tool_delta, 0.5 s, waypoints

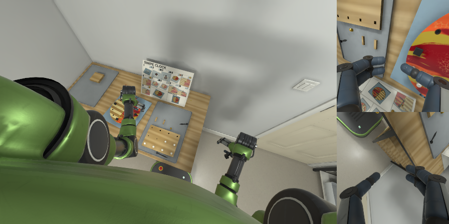R 357 850 181, -25 91 34, -52 -42 74, 56, tips 0 -37 145, 12 36 147, -12 36 147. L -218 874 465, 39 92 -10, -89 40 24, 29, tips 0 24 130, 12 -22 131, -12 -23 131. Base. Camera 1828, 0 89 46, 100 0 0

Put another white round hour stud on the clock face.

R500499500500500500499t500500500i500500500 L625333573492500500500t500500500i500499500m500500500 B500500500
